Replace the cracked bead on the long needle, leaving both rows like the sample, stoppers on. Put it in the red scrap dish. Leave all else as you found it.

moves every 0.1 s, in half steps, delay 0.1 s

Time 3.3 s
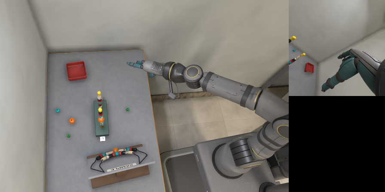C565 R512717372460584536420449531061t513489603i513589604m505536563e619669313

R470484441491558518500
R467492419505552504500
R474514401513546487500
R486538391510540476500
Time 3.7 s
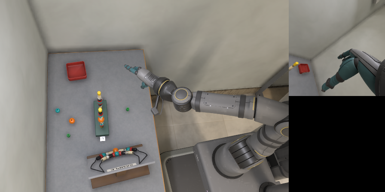C565 R508715362466583545436445553061t513489603i513589604m505536563e617669313

R497556379501536473500
R498560351484530480500
R494552320466524492500
R494538299451516502500
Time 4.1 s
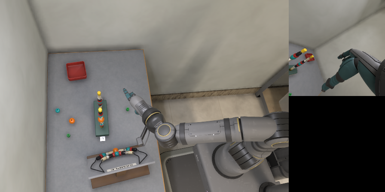C565 R507724339487587548442454567061t513489603i513589604m505536563e606669305

R500524297444510507500e483504478
R508514309444506507500
R514508326447504504500
R520504341452502501500
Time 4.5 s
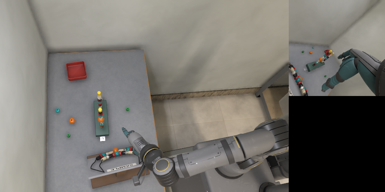C565 R508729300486598516448479583061t513489603i513589604m505536563e602670299

R523502371460502498500
R522500401469502497500
R518500430478500496500
R511500456486500497500
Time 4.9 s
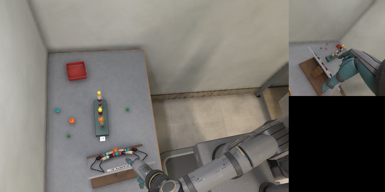C565 R512730279487599496449497586061t513489603i513589604m505536563e602670297

R505498479
hold
hold
hold
hold
